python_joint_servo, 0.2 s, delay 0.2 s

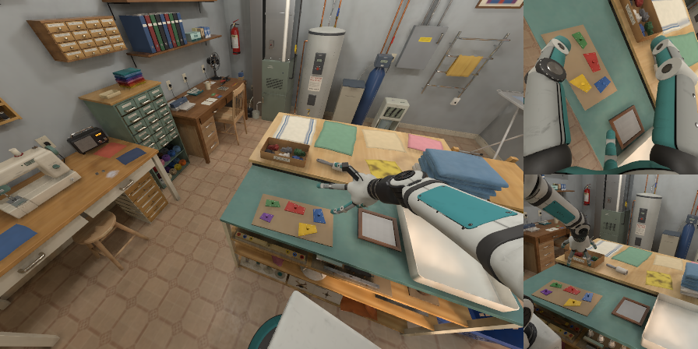R joints -13 -8 129 46 31 40, 517 203 411, 45 49 -75, 54 -82 -21, 158, tips 0 -90 147, 86 -28 147, 53 73 147, -53 73 147, -85 -28 147. Torso joints 813. Base. Camera 9 231 901, 59 38 -71, 54 -84 0
arm.servo_j([-0.229, -0.147, 2.258, 0.799, 0.547, 0.696])
arm.gripper.move(0.158)
arm.move_thumb(0.000, -0.090, 0.147)
arm.move_index(0.086, -0.028, 0.147)
arm.move_middle(0.053, 0.073, 0.147)
arm.move_ring(-0.053, 0.073, 0.147)
arm.move_little(-0.085, -0.028, 0.147)
torso.move(0.813)
base.move(0.000, 0.000, 0.000)

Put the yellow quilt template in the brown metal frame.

arm.servo_j([-0.484, 0.017, 2.074, 0.399, 0.552, 1.105])
arm.move_index(0.085, -0.028, 0.147)
